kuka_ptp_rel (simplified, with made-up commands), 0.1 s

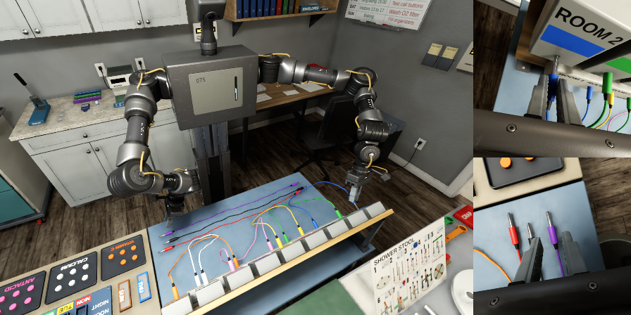R joints 71 19 -137 116 -77 -34 106, 297 -322 88, 1 -43 -90, -100 -4 0, 27. L joints 84 58 -110 89 -47 -2 -48, 565 429 216, 28 -17 -94, 17 -96 22, 13. Torso joints 929. Base. Camera 952 -231 944, -72 27 -64, 36 93 -1

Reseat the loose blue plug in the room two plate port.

R: PTP_REL {A1 -0.04, A2 -0.06, A3 -0.08, A4 0.26, A5 -0.15, A6 -0.16, A7 0.43}
L: PTP_REL {A1 0.07, A2 0.25, A3 0.02, A4 0.43, A5 -0.02, A6 -0.20, A7 0.09}
L: GRIP(0.3)
